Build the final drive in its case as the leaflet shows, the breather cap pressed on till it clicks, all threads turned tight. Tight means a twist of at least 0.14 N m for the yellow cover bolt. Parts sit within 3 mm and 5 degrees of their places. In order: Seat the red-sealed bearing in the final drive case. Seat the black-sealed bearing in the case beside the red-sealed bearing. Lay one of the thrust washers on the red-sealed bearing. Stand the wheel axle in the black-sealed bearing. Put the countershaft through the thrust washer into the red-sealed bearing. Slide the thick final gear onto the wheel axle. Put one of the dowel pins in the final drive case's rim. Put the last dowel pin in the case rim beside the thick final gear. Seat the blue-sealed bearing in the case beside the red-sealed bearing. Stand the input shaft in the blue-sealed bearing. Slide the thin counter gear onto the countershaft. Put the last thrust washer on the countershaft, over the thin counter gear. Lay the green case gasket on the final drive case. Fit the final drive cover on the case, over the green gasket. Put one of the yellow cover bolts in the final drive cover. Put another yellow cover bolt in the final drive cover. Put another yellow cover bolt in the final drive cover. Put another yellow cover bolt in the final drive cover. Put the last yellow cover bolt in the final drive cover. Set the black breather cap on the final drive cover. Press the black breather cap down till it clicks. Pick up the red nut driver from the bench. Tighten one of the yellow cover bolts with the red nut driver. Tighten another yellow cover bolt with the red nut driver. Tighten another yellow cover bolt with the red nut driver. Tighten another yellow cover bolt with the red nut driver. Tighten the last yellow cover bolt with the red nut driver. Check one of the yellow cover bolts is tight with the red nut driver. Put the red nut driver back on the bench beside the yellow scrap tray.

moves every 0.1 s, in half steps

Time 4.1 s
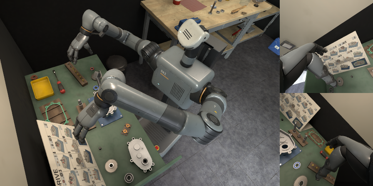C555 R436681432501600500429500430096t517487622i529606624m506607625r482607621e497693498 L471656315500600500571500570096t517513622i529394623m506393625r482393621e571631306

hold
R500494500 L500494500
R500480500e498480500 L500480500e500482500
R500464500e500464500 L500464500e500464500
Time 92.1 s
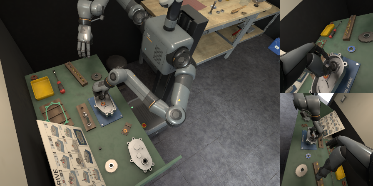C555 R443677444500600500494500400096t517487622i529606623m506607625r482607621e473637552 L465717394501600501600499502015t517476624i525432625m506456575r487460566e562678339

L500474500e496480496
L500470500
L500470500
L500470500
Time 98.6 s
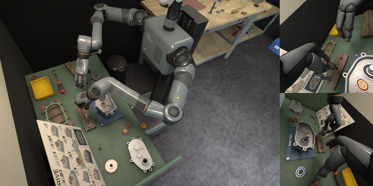C555 R440709412500600500486500401096t517487622i529606623m506607625r482607621e453666526 L448710370500600500600500497000t516465623i524444625m506455564r486457556e558671339

L561452537
L573486542500496498500
L567514537500496498500
L554524530500496498500
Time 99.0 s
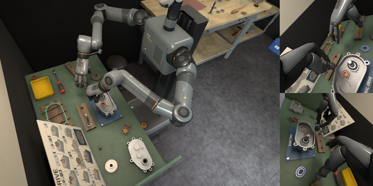C555 R441709412500600500486500401096t517487622i529606623m506607625r482607621e453666526 L462705378500600499600500500000t516465623i524444625m506455564r486457556e567668336

L538524523
L527518516
L513510509500500500500
hold
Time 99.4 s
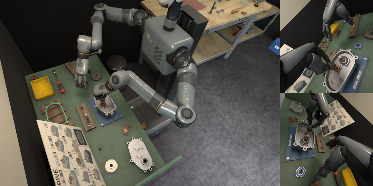C555 R440709412500600500486500401096t517487622i529606623m506607625r482607621e453666526 L468709382500600499600500501000t516465623i524444625m506455564r486457556e571670336

hold
hold
R500500500 L500510500500500502500
L502522500500500504500
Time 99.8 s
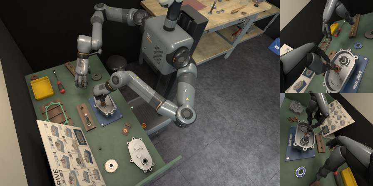C555 R440709412500600500486500401096t517487622i529606623m506607625r482607621e453666526 L468710382499600499600501501000t516465623i524444625m506455564r486457556e571670336

L502522500t505487496
L502516500500500502500
L500512502
L500510502
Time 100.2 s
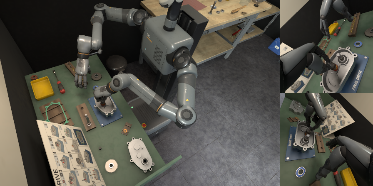C555 R440709412500600500486500401096t517487622i529606623m506607625r482607621e453666526 L469714382498600499600502501000t516465623i524444625m506455564r486457556e572673336

L500508500
L502508500
hold
hold
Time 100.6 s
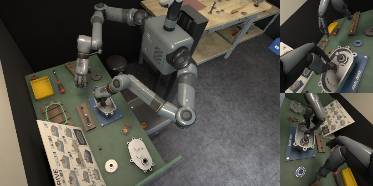C555 R440709412500600500486500401096t517487622i529606623m506607625r482607621e453666526 L469716382498600499600502501000t516465623i524444625m506455564r486457556e572674336

hold
L500504502
L500508500t504490497i499510496
L500506500t501497499i499504499
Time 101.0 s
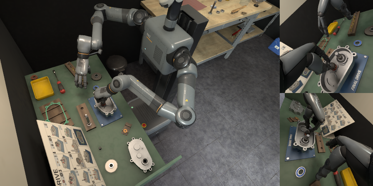C555 R440709412500600500486500401096t517487622i529606623m506607625r482607621e453666526 L469717382498600499600502501000t517465623i524444625m506455564r486457556e572674337

L500500500498500502500t500501500i500499500
Lt500501500i500499500
L500500500500500500500t500502500i500498500
Lt500502500i500498500
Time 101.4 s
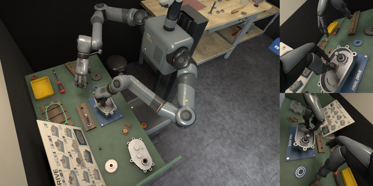C555 R440709412500600500486500401096t517487622i529606623m506607625r482607621e453666526 L469717382497600498600503501002t516467624i524442625m506455564r486457556e572674337

L500500500t500506500i500494500m500500502r500501502
Lt501507500i501492500m500501505r500501505
Lt501505500m500502507r500501505
Lm500501507r500501505
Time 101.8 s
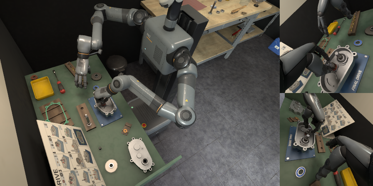C555 R440709412500600500486500401096t517487622i529606623m506607625r482607621e453666526 L469717382497600498600503501011t517473624i525435625m506456568r487459560e572674337

Lm500500506r500501505
Lr500501505
Lm500500503
L500494500
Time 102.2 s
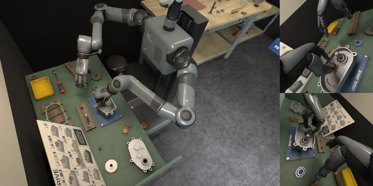C555 R440709412500600500486500401096t517487622i529606623m506607625r482607621e453666526 L469717382497600498600503501012t517474624i525433625m506456574r487460566e572674337

L500488500m500500501
L500482500
L502480500
L502476500e500482496
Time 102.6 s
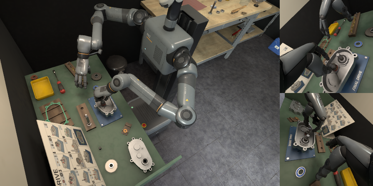C555 R440709412500600500486500401096t517487622i529606623m506607625r482607621e453666526 L469714382497600498600503501012t517474624i525433625m506457575r487460567e572673336

L500472500e496476496
L500468500e494480498
L500470500
L500480500
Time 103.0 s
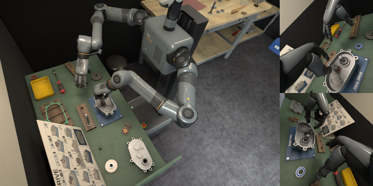C555 R440709412500600500486500401096t517487622i529606623m506607625r482607621e453666526 L469708382497600498600503501012t517474624i525433625m506457575r487460567e572669336

hold
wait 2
Rm500499500
Rm500485500r501492501
Rm500453486r503463497
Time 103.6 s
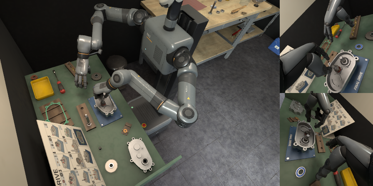C555 R440709412500600500486500401096t517487622i529606623m506604625r482605621e453666526 L469707382497600498600503501012t517474624i525433625m506457575r487460567e572668335

Ri500499500m500444466r505438472
Rm500456454r504445451
Rm500480464r502470454
hold
